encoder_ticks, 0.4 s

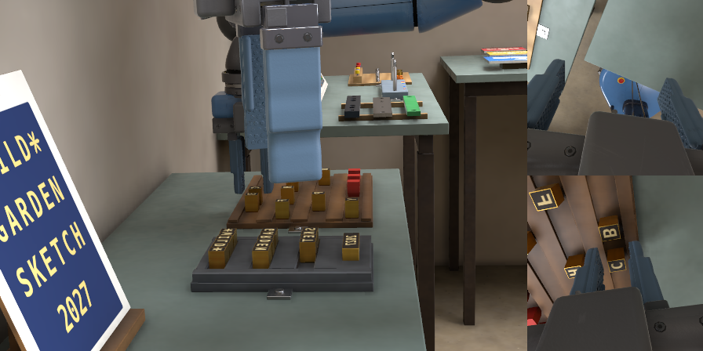R joints 18 13 75 0 -87 -93, 491 -354 860, 0 0 -100, 97 -26 0, 28. L joints 6 22 93 0 -114 -6, 550 265 1028, 0 0 -100, 0 -100 0, 94. Torso joints 815. Base. Camera 630 779 1125, -13 -97 -22, -99 14 -5
2258,2195,2897,2045,1053,984,28,2116,2293,3102,2048,749,1980,94,815,0,0,2048

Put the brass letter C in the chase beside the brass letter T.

2258,2197,2883,2045,1064,990,0,2116,2293,3102,2048,749,1980,94,815,0,0,2048
